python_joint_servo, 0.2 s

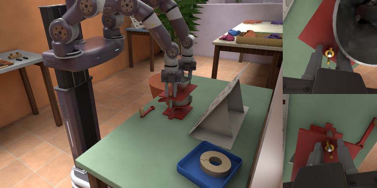R joints -26 52 27 66 0 36 94, 489 18 151, 0 0 -100, -93 -37 0, 29. L joints 2 48 30 71 0 32 -70, 513 202 152, 0 0 -100, -93 -37 0, 29. Torso joints 838. Base. Camera 803 -874 622, -43 79 -44, 89 46 -4
right.servo_j([-0.451, 0.910, 0.463, 1.145, 0.001, 0.623, 1.637])
right.gripper.move(0.029)
left.servo_j([0.028, 0.829, 0.524, 1.237, 0.001, 0.552, -1.227])
left.gripper.move(0.029)
torso.move(0.838)
base.move(0.000, 0.000, 0.000)

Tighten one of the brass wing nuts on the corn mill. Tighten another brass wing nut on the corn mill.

right.servo_j([-0.450, 0.907, 0.464, 1.147, 0.005, 0.620, 1.617])
left.servo_j([0.028, 0.827, 0.523, 1.238, 0.003, 0.555, -1.207])
